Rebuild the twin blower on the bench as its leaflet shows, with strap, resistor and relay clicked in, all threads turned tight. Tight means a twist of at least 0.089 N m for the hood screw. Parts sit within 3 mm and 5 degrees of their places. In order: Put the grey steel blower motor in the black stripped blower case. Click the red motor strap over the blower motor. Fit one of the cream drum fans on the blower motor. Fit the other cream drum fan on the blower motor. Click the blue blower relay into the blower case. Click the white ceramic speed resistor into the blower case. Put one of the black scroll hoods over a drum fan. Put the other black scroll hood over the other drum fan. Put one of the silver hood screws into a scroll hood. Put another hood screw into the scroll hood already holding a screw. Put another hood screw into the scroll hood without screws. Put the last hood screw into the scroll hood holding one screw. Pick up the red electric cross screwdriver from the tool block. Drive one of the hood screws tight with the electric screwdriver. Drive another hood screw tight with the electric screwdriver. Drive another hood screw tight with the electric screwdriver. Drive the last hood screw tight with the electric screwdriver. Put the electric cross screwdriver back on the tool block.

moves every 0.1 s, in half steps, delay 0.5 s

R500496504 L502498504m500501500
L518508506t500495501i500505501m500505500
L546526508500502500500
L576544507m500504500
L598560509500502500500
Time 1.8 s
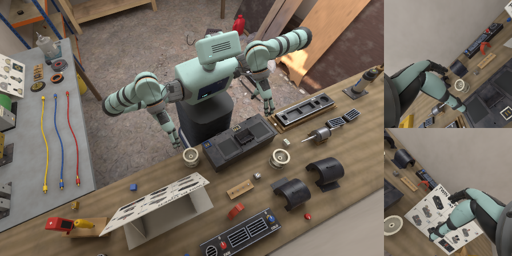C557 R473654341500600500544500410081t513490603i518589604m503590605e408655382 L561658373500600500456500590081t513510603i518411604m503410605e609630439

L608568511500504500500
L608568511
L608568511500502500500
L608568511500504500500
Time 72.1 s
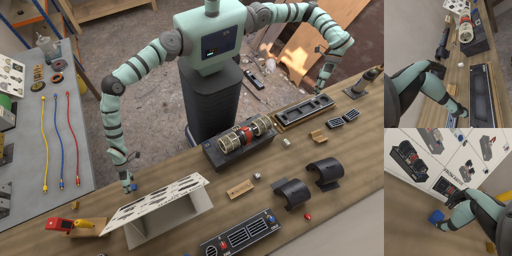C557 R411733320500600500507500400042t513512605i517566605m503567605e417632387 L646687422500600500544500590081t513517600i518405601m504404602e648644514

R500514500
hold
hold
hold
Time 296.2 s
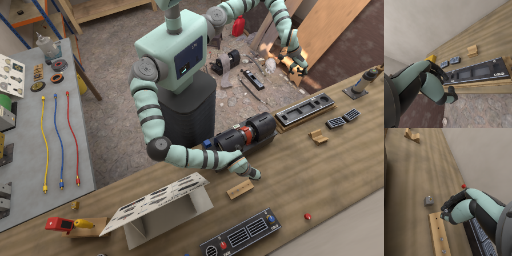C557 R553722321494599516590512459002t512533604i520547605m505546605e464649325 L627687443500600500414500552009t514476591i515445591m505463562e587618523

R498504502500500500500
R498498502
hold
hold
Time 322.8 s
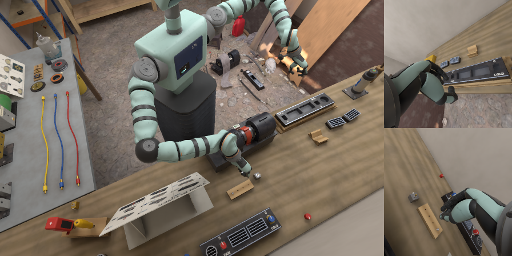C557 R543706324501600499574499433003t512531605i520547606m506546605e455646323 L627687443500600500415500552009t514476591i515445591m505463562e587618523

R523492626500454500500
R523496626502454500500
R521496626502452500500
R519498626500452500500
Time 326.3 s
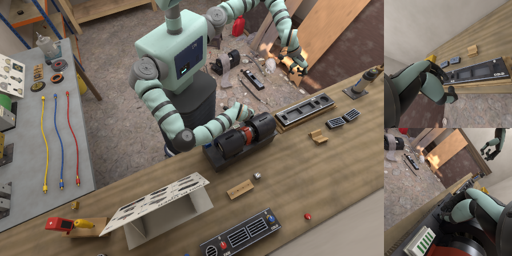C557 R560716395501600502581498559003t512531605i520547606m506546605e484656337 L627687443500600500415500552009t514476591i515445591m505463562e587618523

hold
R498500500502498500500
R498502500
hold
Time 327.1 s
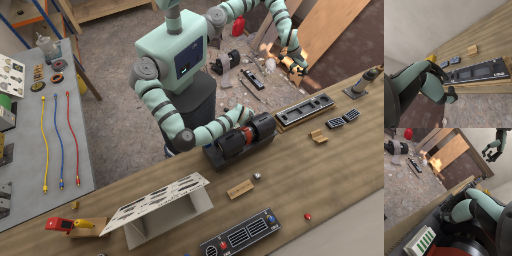C557 R560717395500600505578497562002t512531605i520547606m506546605e484657337 L627687443500600500414500552009t514476591i515445591m505463562e587618523

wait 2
R496500500
hold
R496502500
R498502500
R498502500
R496502500
R496500500
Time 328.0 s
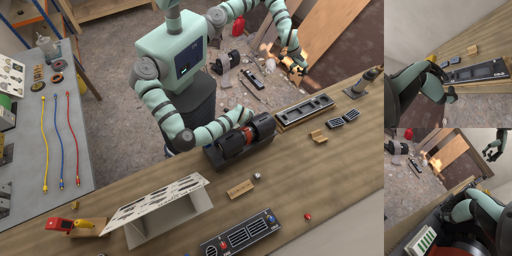C557 R560717395500600505578497562002t512531605i520547606m506546605e484657337 L627687443500600500414500552009t514476591i515445591m505463562e587618523

hold
hold
hold
hold
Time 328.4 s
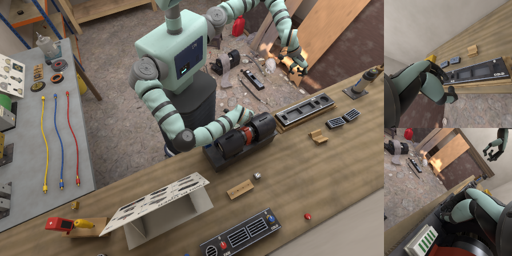C557 R560718395500600505578497562003t512531605i520547606m506545605e484658337 L627687443500600500415500552009t514476591i515445591m505463562e587618523

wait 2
R498490500
R498484500
R496480500
R496482500t501503499
R498488500
hold
Rt500501500
hold
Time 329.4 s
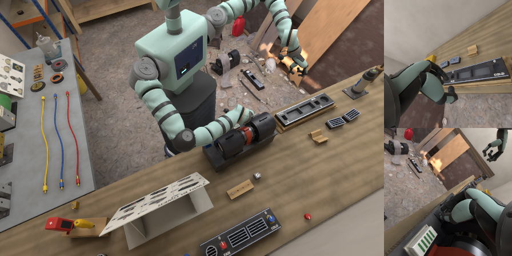C557 R560717395500600505578497562000t512533605i520545605m506545605e484656337 L627687443499600500415499552009t514476591i515445591m505463562e587618523

hold
R494468506500504500500t500499500i500501500m500501500
R490434510500510500500t500496500i501504500m500504500
R492406506500524500500t500492500i501508500m500508500
R494388496500538502500t500491500i500508500m500509500
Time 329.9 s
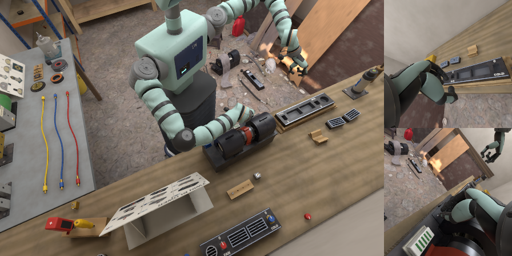C557 R560715395500600504578497562000t513535604i519545605m506544605e484656337 L627687443499600500414500552009t514476591i515445591m505463562e587618523

R488392470498546502500
R480408440498552502500
R471442410500550502500i500501500
R465476390500546502500
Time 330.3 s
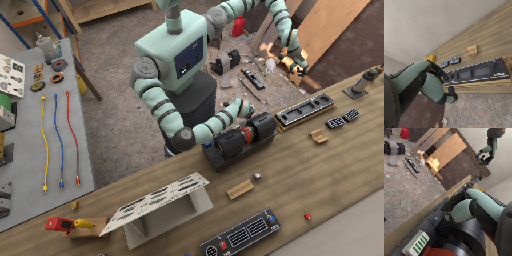C557 R559706396500600504582497557002t513533604i520547605m506546605e484652335 L627687443499600500415499552009t514476591i515445591m505463562e587618523

R463494380500544502500
R465498380498544502500
R465498382498542502500
R463500382498542502500
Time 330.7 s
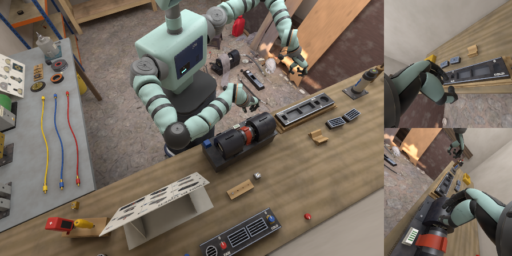C557 R555684384501600503598499521017t513525604i520554605m506554605e477634328 L627687443499600500415500552009t514476591i515445591m505463562e587618523

R463502382498542502500
R465510384498544500500
R469536394498546500500
R471564408498548502500
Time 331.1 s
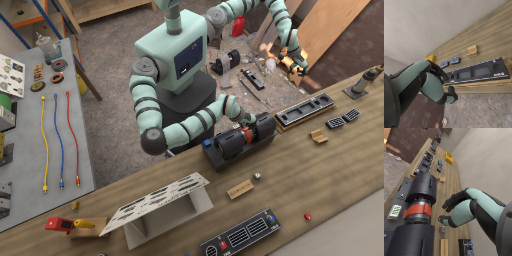C557 R549683361501600503600499491017t513525604i520554605m506554605e464632323 L627687443500600500415500552009t514476591i515445591m505463562e587618523

R477586426498546502500e500540502
R482602442498544502500e510550504
R484610452496542500500
R486610454496542500500
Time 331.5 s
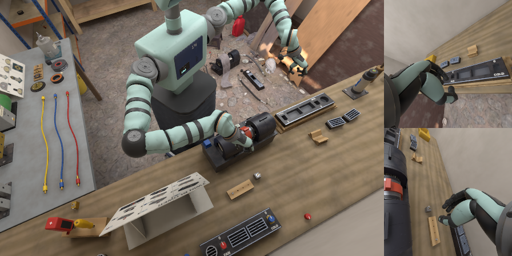C557 R541687333501600502590500456017t513525604i520554605m506554605e448631321 L627687443500600500415500552009t514476591i515445591m505463562e587618523

R486606456498540500500
R486600460498536500500
R488578468498530500500
R492552480498520500500
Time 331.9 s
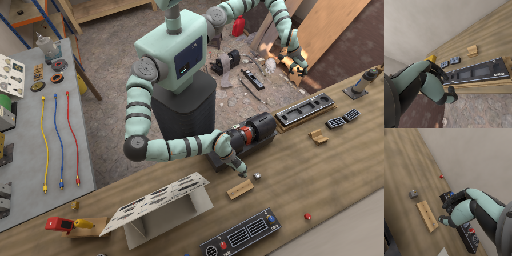C557 R537706320500600502572501431017t513525604i520554605m506554605e448638321 L627687443500600500415500552009t514476591i515445591m505463562e587618523

R496526492498510500500
hold
hold
hold
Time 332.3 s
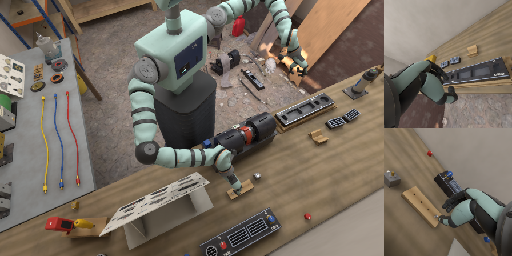C557 R534728310500600501550501413017t513525604i520554605m506554605e452653324 L627687443500600500414500552009t514476591i515445591m505463562e587618523

hold
hold
hold
hold
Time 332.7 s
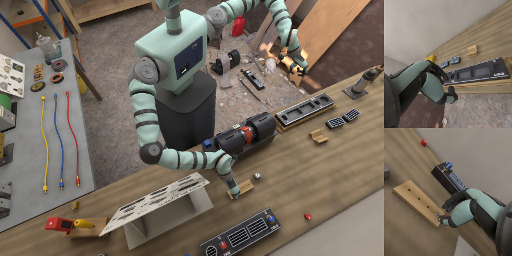C557 R533733308500600500543500410017t513525604i520554605m506554605e455658326 L627687443500600500415500552009t514476591i515445591m505463562e587618523

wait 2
R502512500e512502504
R506524498
R504526498
R498524500
R496512500
hold
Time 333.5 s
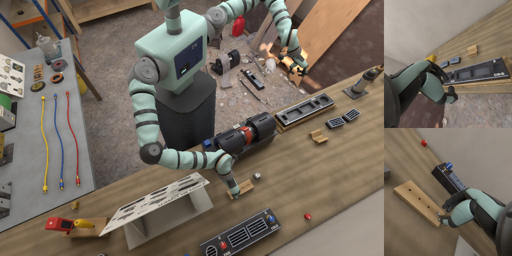C557 R533735308500600500544500410017t513525604i520554605m506554605e456658326 L627687443500600500415500552009t514476591i515445591m505463562e587618523

R498502502t500501500
Rt501507498i500497499m499497499
Rt501513496i499493498m499494498
Rt502516495i499492498m499493498
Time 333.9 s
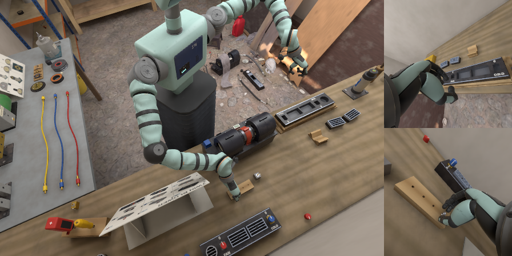C557 R534739308500600500544500410017t513525604i520554605m506554605e457660328 L627687443500600500415500552009t514476591i515445591m505463562e587618523

Rt499494502i500502501m500502501
Rt499489503i501506502m501505502
Rt499487503i501508502m501505502
Rt499489502i501507502
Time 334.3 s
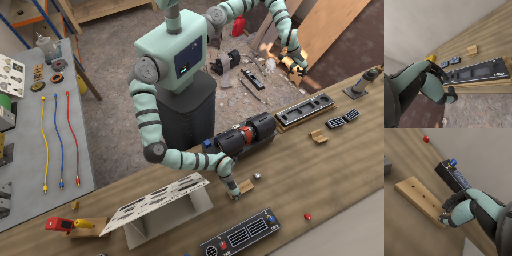C557 R534739308500600500544500410013t513528603i520553605m505553604e457660328 L627687443500600500414500552009t514476591i515445591m505463562e587618523

hold
Ri501504501
Ri501502500
Rt500505500i500495500m500495500
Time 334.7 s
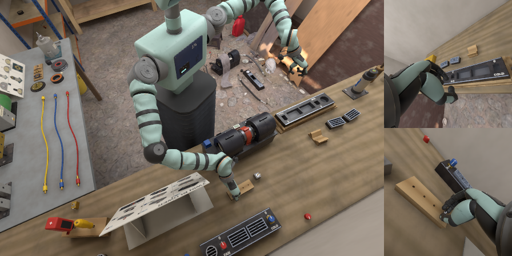C557 R534739308500600500544500410011t513528603i520551605m505553605e457660328 L627687443500600500415500552009t514476591i515445591m505463562e587618523

R496500500
Rt500506500i500494500m500494500
Rt500506500i500493500m500494500
Rt500506500i500493500m500494500
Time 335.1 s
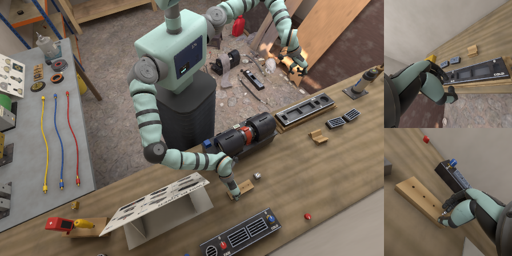C557 R534739308500600500544500410020t513522605i520555606m506555605e457660328 L627687443500600500414500552009t514476591i515445591m505463562e587618523

Rt500506499i499492499m500494499
R498502502t500503500i499494499m500499500
Rt500502499i499497499m500499499
Ri500500499
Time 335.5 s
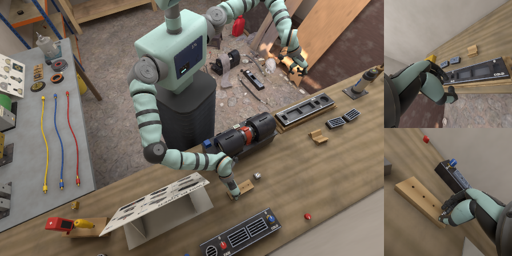C557 R534739308500600500544500410009t513527605i521550606m506548606e457660328 L627687443500600500415500552009t514476591i515445591m505463562e587618523

Rt500502499
hold
hold
hold
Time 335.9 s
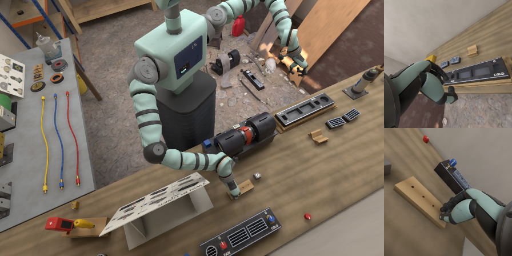C557 R534739308500600500544500410002t513530605i520544606m506545606e457660328 L627687443500600500415500552009t514476591i515445591m505463562e587618523

hold
R498494500
R498484500
R498472500
R498466502
R498472502m499498499
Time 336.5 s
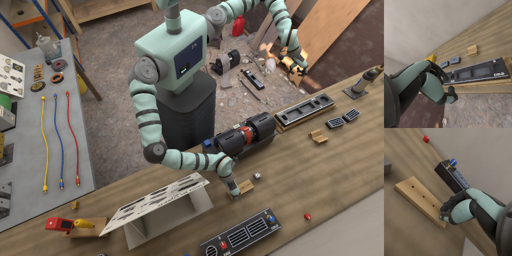C557 R534739308500600500544500410003t513530604i521545605m506546605e457660328 L627687443500600500415500552009t514476591i515445591m505463562e587618523

hold
hold
R498494502500498500500
R502474514500490500500
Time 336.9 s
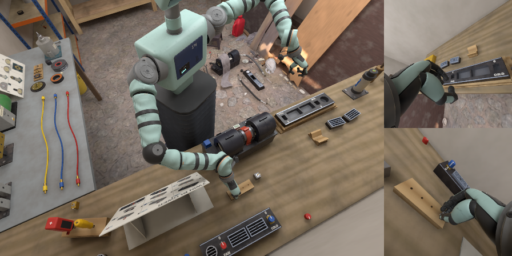C557 R534736308500600500544500410003t513530604i521545605m506546605e456659327 L627687443499600500415499552009t514476591i515445591m505463562e587618523

R508448526500480500500
R512424540500472500500e492454484
R516408548500466500500e492444484
R518402552500464500500e494444486
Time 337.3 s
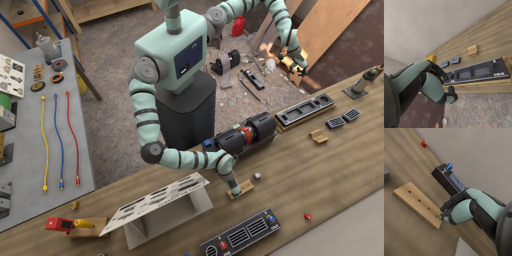C557 R534733308500600500544500410003t513530604i521545605m505545605e456657326 L627687443500600500414500552009t514476591i515445591m505463562e587618523

R518398552500464500500
R518400554500462500500
R518404556500462500500
R522418562500462500500
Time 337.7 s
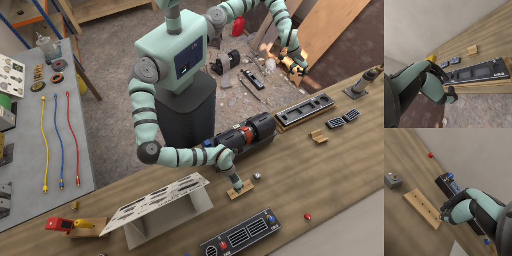C557 R536723313500600500555499417003t513530604i521545605m505545605e454651324 L627687443500600500414499552009t514476591i515445591m505463562e587618523

R525432570500462500500
R531454582500464500500
R535472592500464500500
R537486600500462500500e556500512
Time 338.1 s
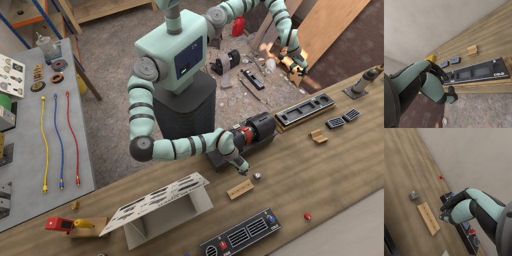C557 R541702324501600499576499435003t513530604i521545605m505545605e452639322 L627687443499600500414499552009t514476591i515445591m505463562e587618523

R537494604500462498500e560504516
R537498604500464498500
R537498604500464498500
R537498604500464500500
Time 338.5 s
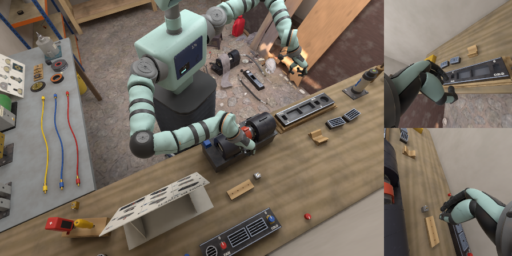C557 R548687342501600498592498462003t513530604i521545605m505545605e459633322 L627687443500600500414500552009t514476591i515445591m505463562e587618523

R537496604500462500500
R537496604500462498500
R537498604500464498500
R535502600500464498500
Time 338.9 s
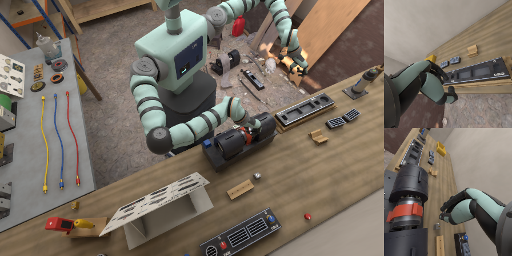C557 R557687365502600498599498489003t513530604i521545605m505545605e474634326 L627687443500600500414500552009t514476591i515445591m505463562e587618523

R533510590500464498500
R522536566500464498500
R512562540500464498500
R504578514500468498500
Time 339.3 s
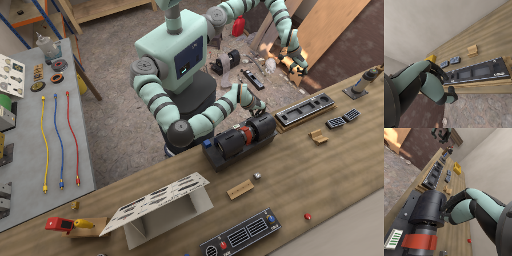C557 R565687385503600498599498514003t513530604i521545605m505545605e486636333 L627687443500600500414500552009t514476591i515445591m505463562e587618523

R500584498500474498500
R502570488500484498500
R502550486
R502532490
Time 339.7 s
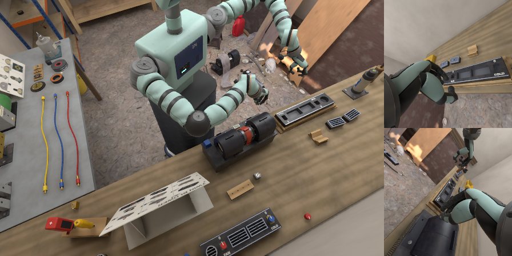C557 R573691404503600497591498541003t513530604i521545605m505545605e498640343 L627687443500600500414500552009t514476591i515445591m505463562e587618523

R500522492
R500516494
R500514496
hold
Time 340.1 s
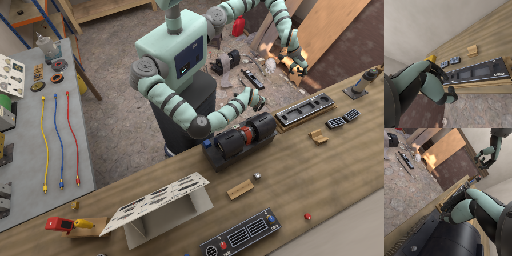C557 R574709405504600498581498558003t513530604i521545605m505545605e498652347 L627687443500600500415500552009t514476591i515445591m505463562e587618523

hold
hold
R496498500
hold
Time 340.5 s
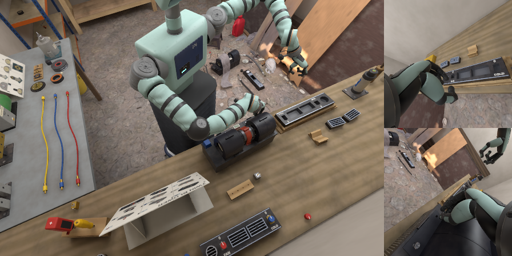C557 R575715403504600498581498558003t513530604i521545605m505545605e497655347 L627687443500600500414500552009t514476591i515445591m505463562e587618523

hold
hold
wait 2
R496496500
hold
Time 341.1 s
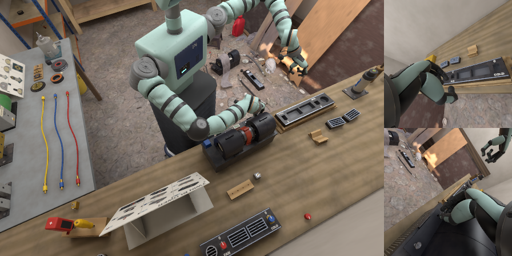C557 R575716403505600498581498558003t513530604i521545605m505545605e497655348 L627687443499600500415500552009t514476591i515445591m505463562e587618523

hold
R496500500
R496502500502498502500
R496504500
R496504500500500502500
hold
R496498500
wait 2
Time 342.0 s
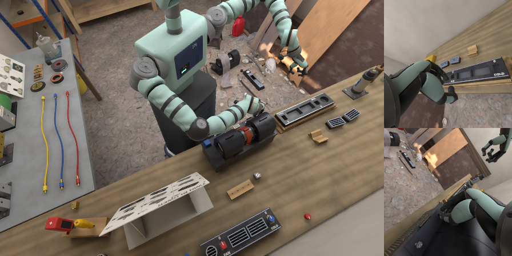C557 R575717403504600499581498559003t513530604i521545605m505545605e497656348 L627687443500600500414500552009t514476591i515445591m505463562e587618523

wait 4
R498500500
hold
R496500500
R496502500
R498502500
R498500500
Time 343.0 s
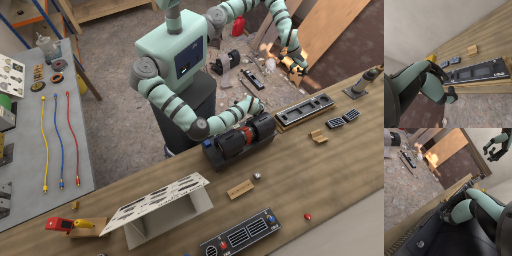C557 R575717403503600498581499559003t513530604i521545605m505545605e497656348 L627687443500600500415500552009t514476591i515445591m505463562e587618523

Ri499498500
hold
hold
hold
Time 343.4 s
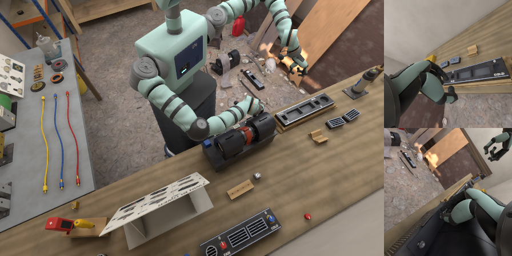C557 R575718403503600498581499559003t513530604i521545605m505545605e497657348 L627687443500600500414500552009t514476591i515445591m505463562e587618523

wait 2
R496490498
R496482498
R496480500t499502499
R496482500t500502500
Rt500501500
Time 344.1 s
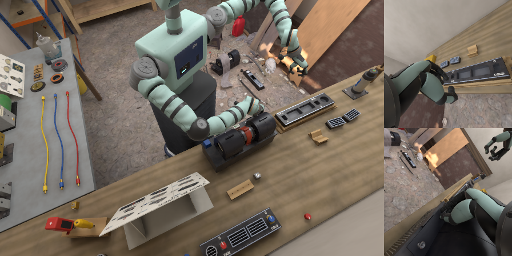C557 R575719403503600498581499559002t513530605i520544606m505545605e497657348 L627687443500600500414500552009t514476591i515445591m505463562e587618523

hold
hold
Ri500499500
hold
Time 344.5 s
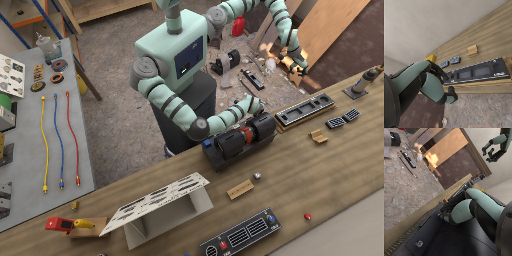C557 R575715403503600498581499559000t512532604i520543605m505544605e497655347 L627687443500600500414500552009t514476591i515445591m505463562e587618523

hold
R494470506i500501500
R492446510t500497500i501505500m501504501
R492444506t500493501i501511501m501509501
R496452502t500492500i500510500m500510500
R498470502i500507500
Rt500497500m500503500
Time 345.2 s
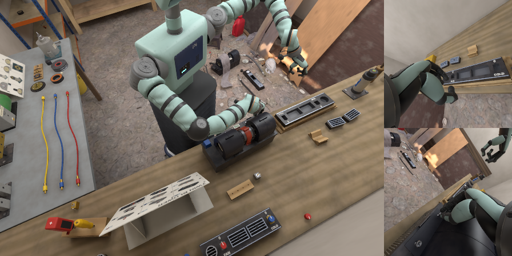C557 R575715403503600498581499559000t513533604i520543605m505544605e497655347 L627687443499600500415500552009t514476591i515445591m505463562e587618523

hold
hold
hold
Rt500497501i500505501m500502501
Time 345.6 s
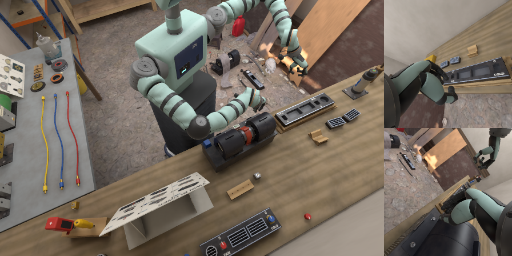C557 R574704404503600498581498559014t513526604i520552606m505552605e498648345 L627687443500600500414500552009t514476591i515445591m505463562e587618523

Rt500486502i500517502m500511502
Rt500474501i499528501m499523502
Rt500470498i498528498m498525501
Rt500478496i497519496m498524498
Rt500488497i498509497m499515497
